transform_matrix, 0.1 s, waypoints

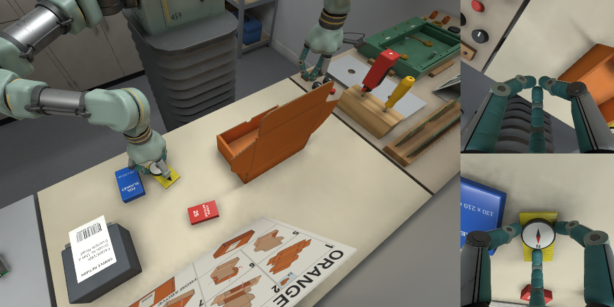R 423 -303 22, 1 0 -100, 26 97 1, 50, tips 0 -34 147, 32 18 147, -25 14 146. L 463 220 155, 0 0 -100, 94 -33 0, 6, tips 0 11 147, 9 -5 147, -9 -5 147. Base. Camera 800 -301 578, -46 30 -84, 55 84 1
right matrix: -0.965 0.262 0.014 0.423 0.262 0.965 0.004 -0.303 -0.013 0.008 -1.000 0.022; gripper: 0.050; thumb: 0.000 -0.034 0.147; index: 0.032 0.018 0.147; middle: -0.025 0.014 0.146
left matrix: 0.332 0.943 0.001 0.463 0.943 -0.332 0.000 0.220 0.000 0.001 -1.000 0.155; gripper: 0.006; thumb: 0.000 0.011 0.147; index: 0.009 -0.005 0.147; middle: -0.009 -0.005 0.147
base: 0.000 0.000 0.000

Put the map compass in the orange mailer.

right matrix: -0.966 0.258 0.002 0.422 0.258 0.966 0.002 -0.304 -0.001 0.002 -1.000 0.020; gripper: 0.048; thumb: 0.000 -0.033 0.147; index: 0.032 0.019 0.147; middle: -0.022 0.013 0.147
left matrix: 0.338 0.941 0.000 0.463 0.941 -0.338 0.001 0.220 0.001 -0.001 -1.000 0.155; thumb: 0.000 0.012 0.147
base: 0.000 0.000 -0.001
